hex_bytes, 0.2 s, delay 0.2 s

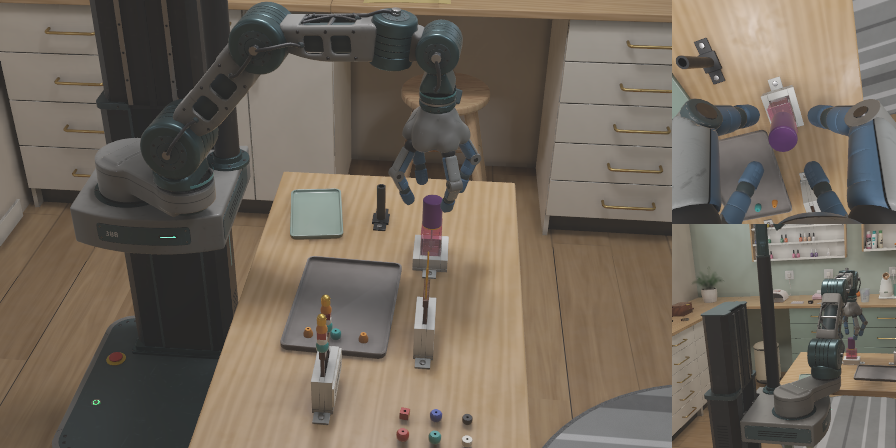R 156 845 1407, 1 100 0, 36 0 -93, 76, tips 0 -48 157, 47 0 157, 0 47 157, -47 0 158. Base. Camera 1791, -1 54 84, 100 2 0

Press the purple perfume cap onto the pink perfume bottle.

7F37F274771496F801811800800800800800800800800800800800800800800800
